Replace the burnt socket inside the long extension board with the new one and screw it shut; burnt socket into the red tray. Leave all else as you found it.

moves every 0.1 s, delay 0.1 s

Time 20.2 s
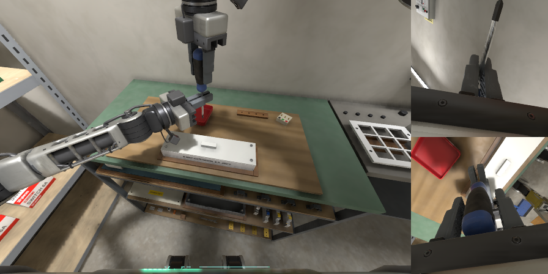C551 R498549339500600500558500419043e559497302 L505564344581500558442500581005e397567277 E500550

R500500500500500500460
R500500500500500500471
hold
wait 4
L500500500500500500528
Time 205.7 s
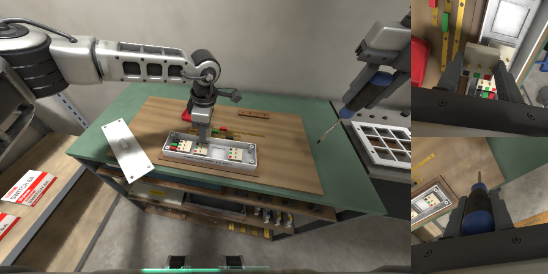C551 R579549314500600500588500453029e624517262 L504594329499600500481500402043e436525309 E500550

L527513473
L515518484
L505518495
L501511500
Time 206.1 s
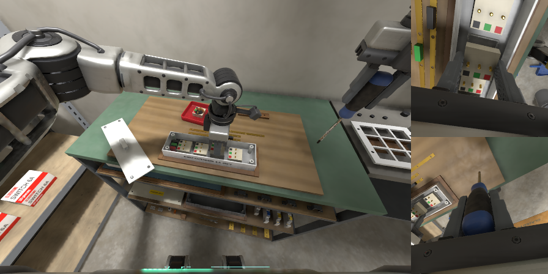C551 R579549314500600500588500453029e624517262 L511601322499600500481500402043e442529309 E500550

L500503501
hold
hold
L500504499
L501508499
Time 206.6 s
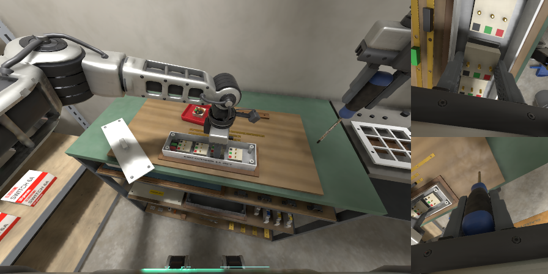C551 R579549314500600500588500453029e624517262 L511603322500600500481500402043e443530309 E500550

L501510499
L500509500
L500505500
hold
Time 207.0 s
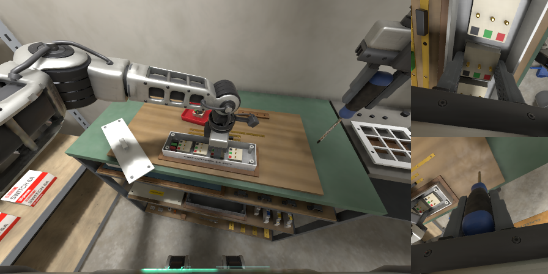C551 R579549314500600500588500453029e624517262 L511606322500600500481500402043e443531309 E500550

hold
L500501500500500500510
L500501500500500500508
hold
hold
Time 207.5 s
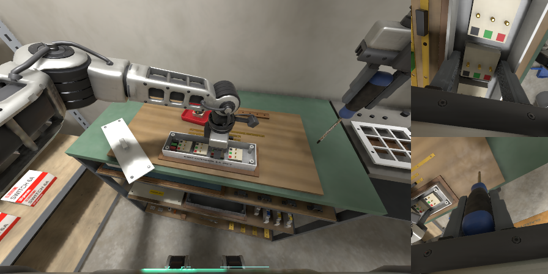C551 R579549314500600500588500453029e624517262 L511606322500600500481500402051e443532309 E500550

L500496499
L500490500
L500482501500499500500
L501476503
